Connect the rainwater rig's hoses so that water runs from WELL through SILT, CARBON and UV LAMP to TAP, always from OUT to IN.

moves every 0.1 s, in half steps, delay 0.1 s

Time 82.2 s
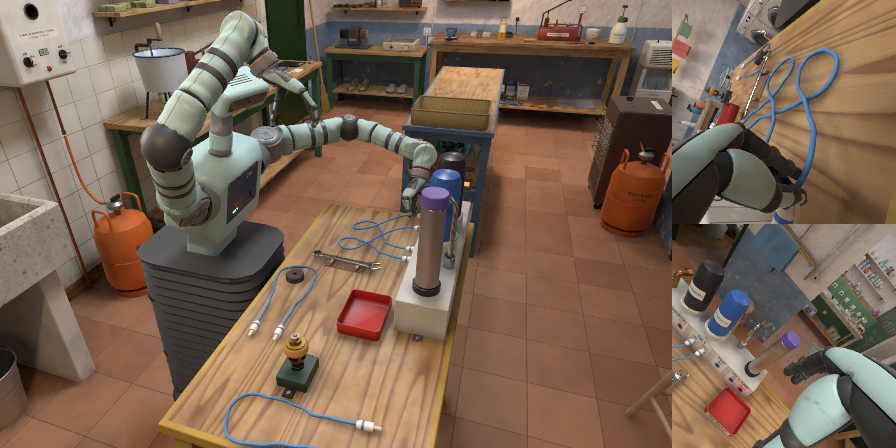C530 R477577500500600500595500470080t513490603i518589604m503590605e419575457 L562687589518597484567500575003t512472606i520455606m506458606e510631646

Lt507456472i492525487m498520486
hold
hold
hold
L498496499
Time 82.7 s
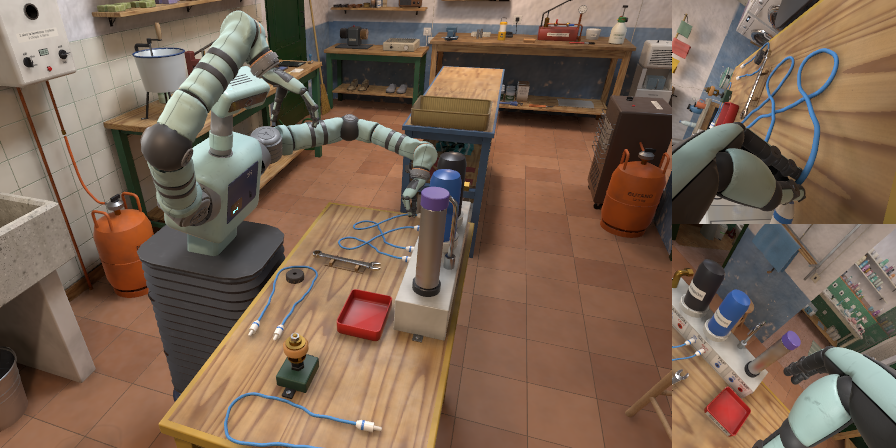C530 R477577500500600500595500470080t513490603i518589604m503590605e419575457 L563688589518597484567500575000t513469605i521455606m505457606e510631646

L498494499
L501494498
L505496496
L509496495
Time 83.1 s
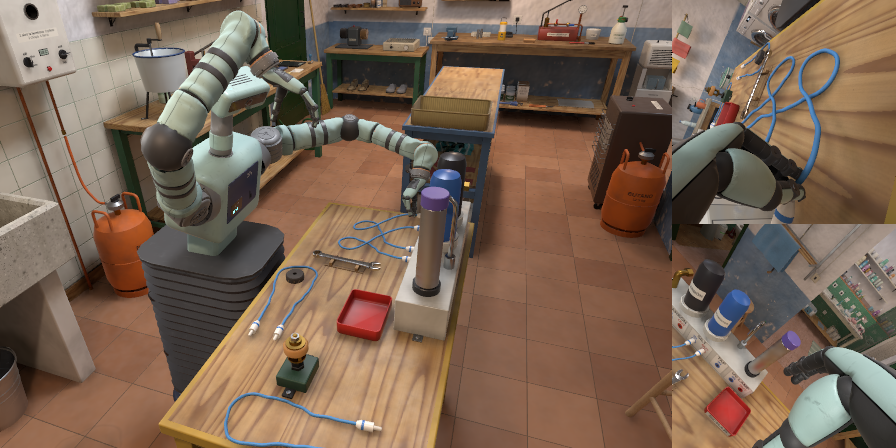C530 R477577501500600500595500470080t513490603i518589604m503590605e419575457 L563687589517597484567500575000t513469605i521455606m505457606e510631645

L513496494
L518496491
L522498490
L526498490
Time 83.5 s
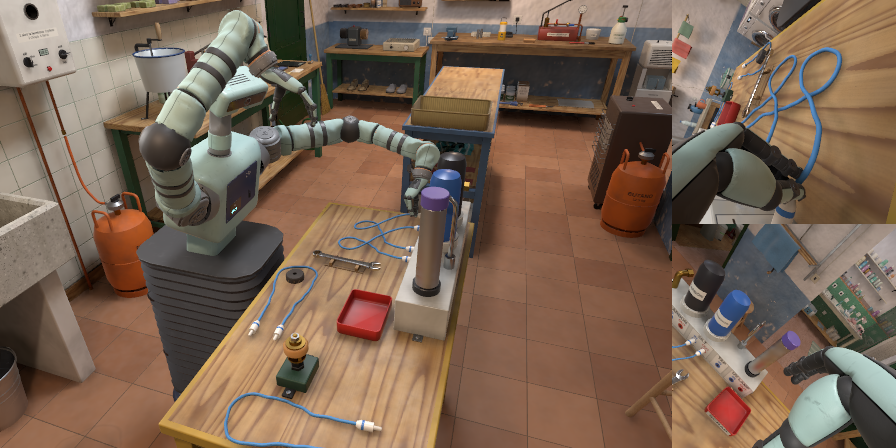C530 R476577501500600500595500470080t513490603i518589604m503590605e419575457 L564687588517597484567501575000t513469605i522455606m505456606e511631642

L532498489
L526500489
L518498491
L507500494m497523485
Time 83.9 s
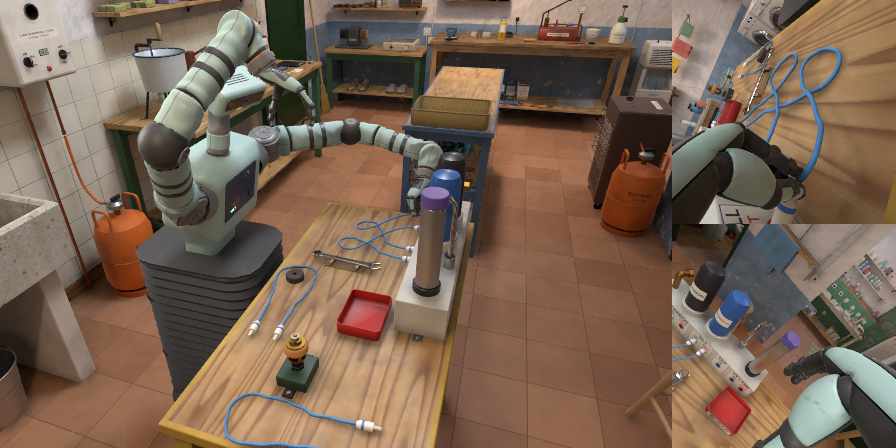C530 R475577501500600500595500470080t513490603i518589604m503590605e420575457 L566687588517597484567501574000t514468605i522455606m506455606e513632638

L495500497
L490500501
L486498502
L494496500
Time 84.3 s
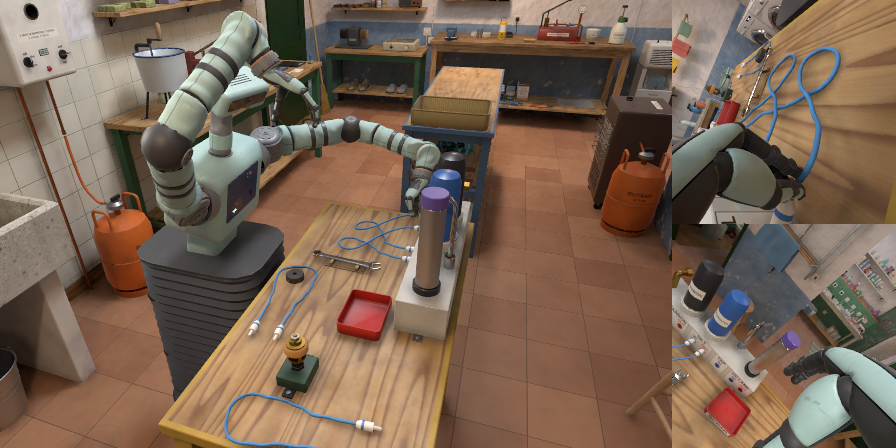C530 R478577500500600500595500469080t513490603i518589604m503590605e420575457 L564687588518597484567500575000t513468605i522455606m506456606e511631644

L501496498
L501496498
hold
hold
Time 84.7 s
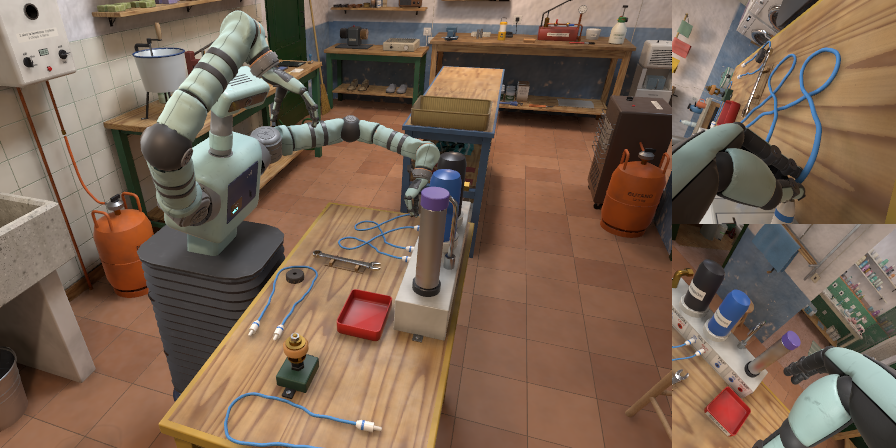C530 R477577501500600500595500469080t513490603i518589604m503590605e419575457 L564687588518597484567500575000t513468605i522455606m506456606e511631643

hold
L498498499
hold
hold
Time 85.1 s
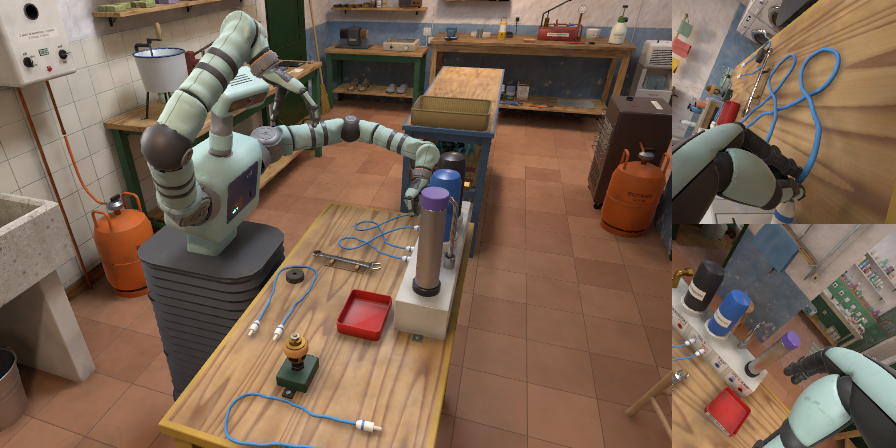C530 R477577501500600500595500470080t513490603i518589604m503590605e419575457 L564687588518597484567500575000t513468605i522455606m506456606e511631643

hold
R502520493t500504501i500496501m500496500 Lt506460475i491524488m498519487
R509546487t500510501i500490501m500490500 Lt503474487i495513494m499509493
R517572481t500511501i500488501m500488500 Lt500497497i498497499m500495498
R522590475t500513500i500488500m500488500 L498494499t500509499i500488499m500487499
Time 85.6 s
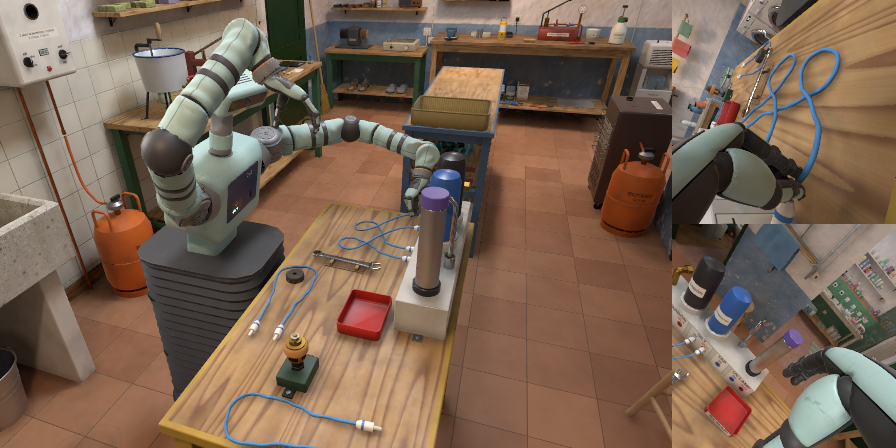C530 R479584499500600500595500470074t513496605i518582606m503583605e420580452 L564687588518597484567500575001t513468605i520453607m506456606e511631643

R523598473t500511500i500489500m500488500 L494474500t499512499i500486499m499486500
R522600473500502500500t500511500i500489500m500488500 L485452500500504500500t499512500i500490498
R520600476t500513500i500489500m500488500 L463436496500514500500t499506501i499496499m500496501
R522598475t500505500i500498500m500499500 L443428491502526501500t500501500i500502499m500500501
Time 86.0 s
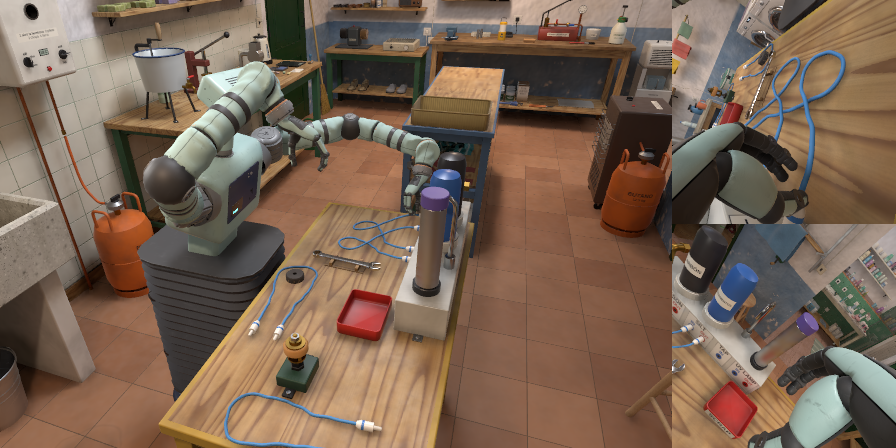C530 R485607493500600500595500469047t513509605i518568606m503569605e421591444 L562681588517597484569500573024t513479604i520441605m505442605e510626646

R522598475t501520496i500489498m500494498 L432432488503534503500t500499500i500503500m500501500
R524600475t500501500i500496500m500496500 L429440485504536505500
R525600472t500502500 L424444482505536505500
R524600475t500502500i500497500m500499500 L422446482505538503500
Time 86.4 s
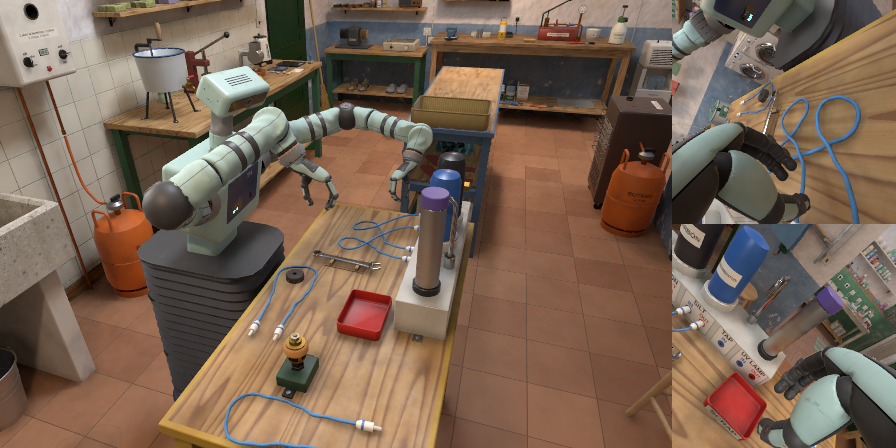C530 R491629488500600500595500469027t513521604i518560605m503563605e421601438 L548667585512598482584500554023t513478604i520443605m505443605e507618648

R522600475499502498500t502521494i500486496m500494498 L422446481503538503500
R522600475t500499500i500501500m500499500 L420446481503538503500
R522598475 L420446483505538503500
R524598475 L422448482505538503500
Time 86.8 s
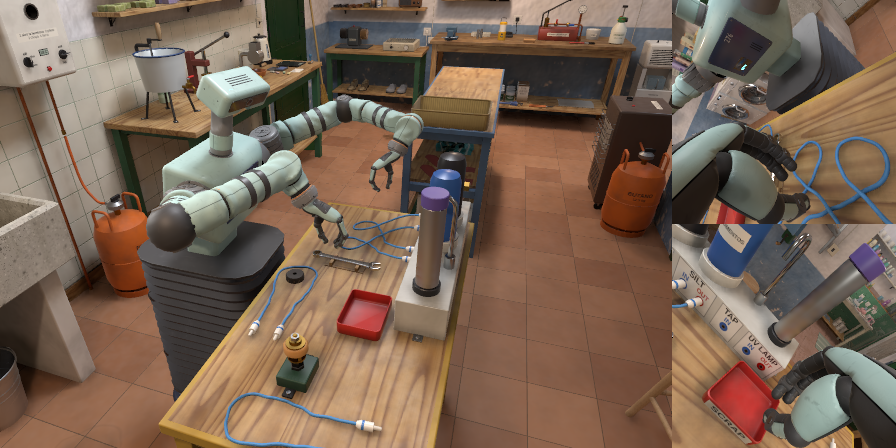C530 R496652482500600500595500468016t514528602i518555604m504559604e422610435 L531656580506598483596499528023t513478604i520443605m505443605e506612647

R524600475 L422448481505538503500
R525596476500502500500 L424448480505536503500
R517574481 L440458486502528501500
R511546488 L460472492502520501500
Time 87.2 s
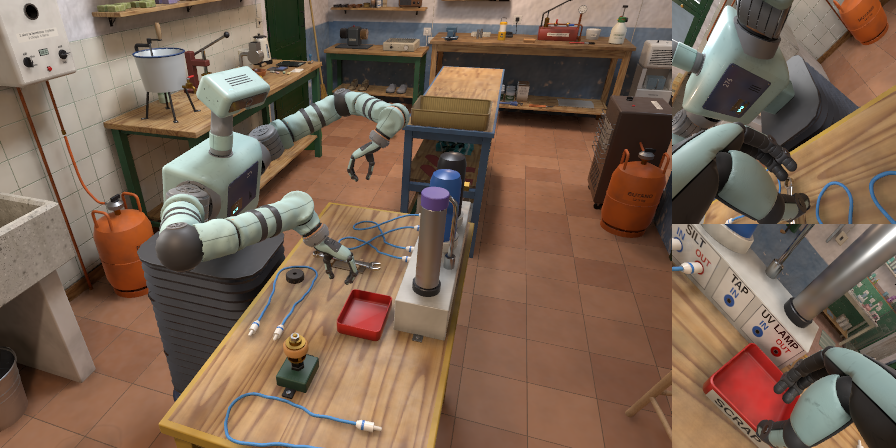C530 R502672478499600500595501467029t513519604i518561605m503561605e425618434 L517646576501599485600499504023t513478604i520443605m505443605e506607644

R505520495499500498500 L479486498
hold
hold
hold
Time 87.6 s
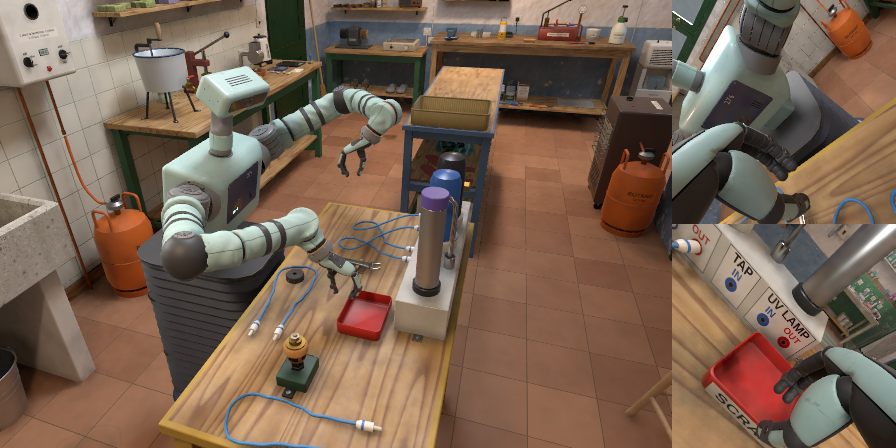C530 R503679476500600500594500467029t513519604i518561605m503561605e426621433 L512643575500599487600500496023t513478604i520443605m505443605e506605642

R501496502
R501500502
R498514501
R498530501
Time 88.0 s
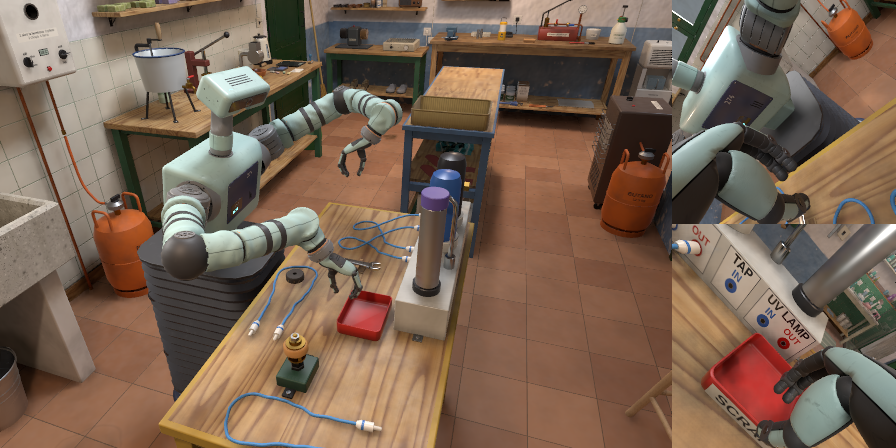C530 R503679476500600500594500467029t513519604i518561605m503561605e426621434 L512643575499599486600500496023t513478604i520443605m505443605e506605642

R501546502
R501554502
R498542501
R498524501
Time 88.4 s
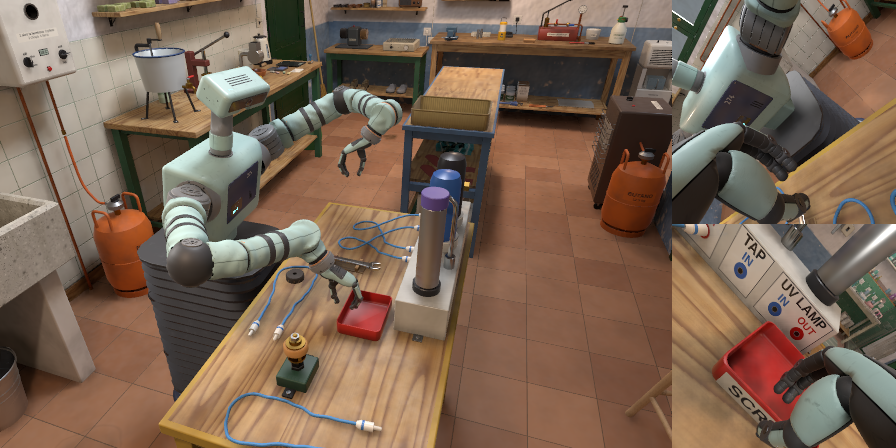C530 R504689476500600500594500467029t513519604i518561605m503561605e428626433 L512643575499599486600500496023t513478604i520443605m505443605e506605642

R498508501
hold
hold
Rt500502500i500497500m500498500
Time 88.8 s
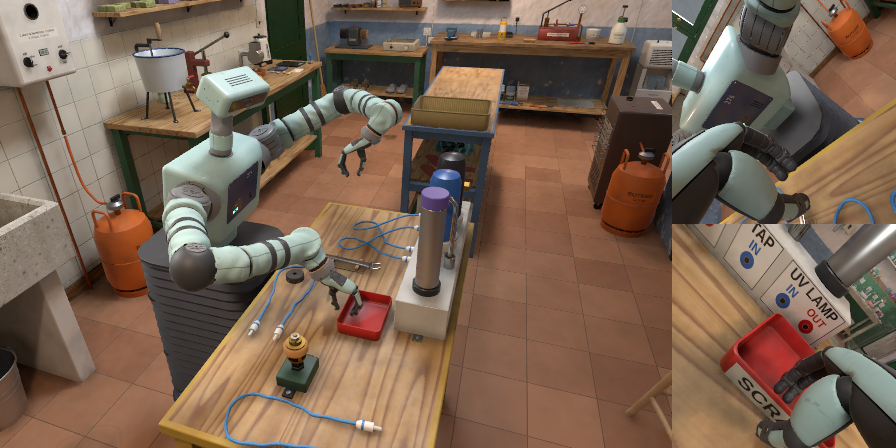C530 R504692476500600500594500467029t513519604i518561605m503561605e429628433 L512643575500599486600500496023t513478604i520443605m505443605e506605642

Rt500504500i500495500m500495500
Ri500495500
Rt500504500i500495500m500495500
Rt500503500i500495500m500495500
Rt500503500i500495500m500495500
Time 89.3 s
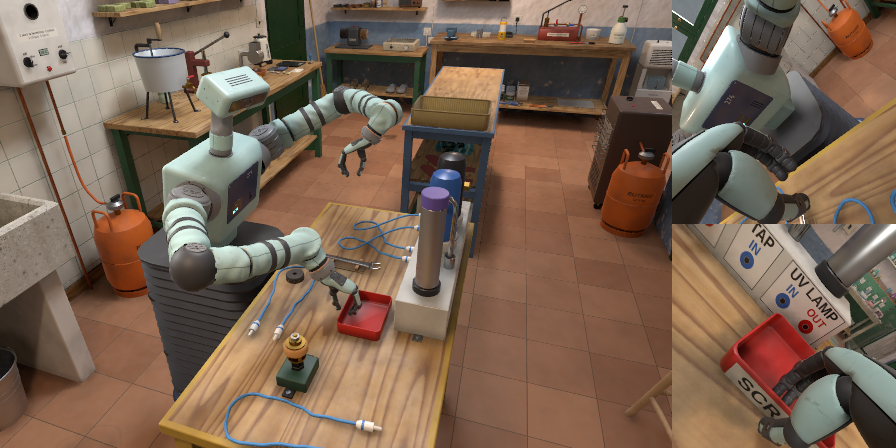C530 R504692476500600500594500467021t513522604i518556605m504556605e429628433 L512643575499599486600500496023t513478604i520443605m505443605e506605642

Rt500503500i500494500m500495500
Rt500503500i500494500m500495500
Rt500503500i500494500m500495500
Rt500503500i500494500m500495500
